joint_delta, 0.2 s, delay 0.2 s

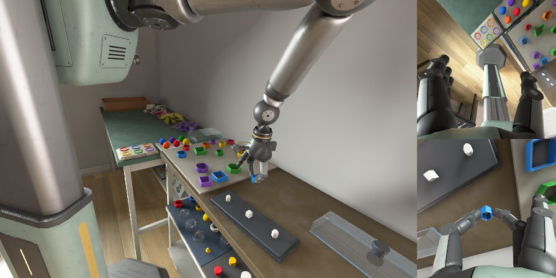R joints 80 107 -122 121 -48 -17 66, 221 -501 78, 5 2 -100, 86 50 5, 16, tips 0 -18 144, 23 87 142, 0 15 146, -23 87 141. L joints 140 31 -111 127 -69 37 -85, 394 115 441, 0 0 -100, 0 -100 0, 126, tips 0 76 145, 23 -74 147, 0 -74 147, -23 -74 147. Torso joints 853. Camera -372 -467 435, 91 21 -36, 24 -97 4

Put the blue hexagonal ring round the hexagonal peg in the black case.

R430633495480568559243485t500507497i500500500m500488496r500500500 L500500500499499501499500
